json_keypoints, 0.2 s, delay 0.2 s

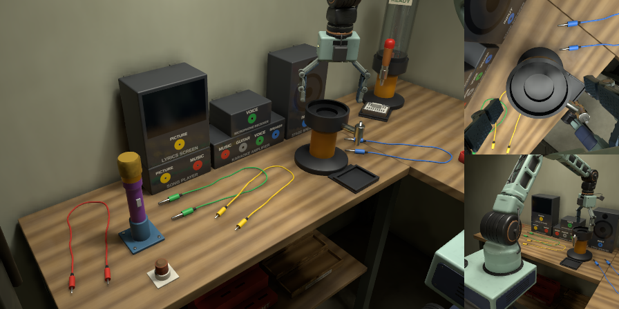R 573 -102 193, 0 -1 -100, -64 -77 0, 138. Base. Camera -98 719 671, 68 -50 -53, -59 -81 -1
{"arm": {"points": [572.6, -100.8, 313.0, 623.2, -40.8, 192.7, 522.1, -162.2, 193.4]}, "base": [0.0, 0.0, 0.000]}

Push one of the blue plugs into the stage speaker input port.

{"arm": {"points": [557.2, -113.2, 348.3, 592.6, -67.0, 228.1, 526.3, -163.8, 228.6]}}
